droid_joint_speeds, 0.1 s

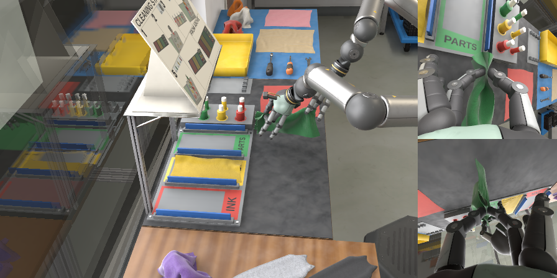R joints 124 10 -104 111 -61 -3 97, 525 92 176, 47 27 -84, -17 96 21, 0, tips 0 -11 145, 23 89 140, 0 6 148, -23 78 145. L joints 109 41 -107 105 -48 -16 -98, 686 117 138, 64 -28 -72, 17 -86 48, 2, tips 0 9 144, 23 -89 139, 0 -11 146, -23 -89 139. Torso joints 604. Base. Camera 339 1569 1097, 30 -76 -58, -94 -33 -7

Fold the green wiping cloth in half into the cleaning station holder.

[0.00, 0.00, 0.00, 0.01, 0.00, 0.00, 0.01, 1.00, 0.000, 0.000, 0.000, 0.000, 0.000, 0.000, 0.000, 0.000, 0.000, 0.000, 0.000, 0.000, 0.00, 0.00, 0.00, 0.00, 0.00, 0.00, 0.00, 1.00, 0.000, 0.000, 0.000, 0.000, 0.000, 0.000, 0.000, 0.000, 0.000, 0.000, 0.000, 0.000, 0.000, 0.000, 0.000, 0.00]
